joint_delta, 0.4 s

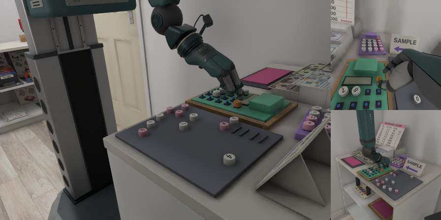R joints -10 59 117 -43 44, 576 127 836, 20 46 -87, 92 -40 0, 13, tips 15 27 124, 15 67 126, 7 43 72. Torso joints 731. Camera 880 -347 1041, -70 59 -40, 67 74 -7

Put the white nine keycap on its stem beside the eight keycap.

R598487617397499501t500499500i500501500m500500502
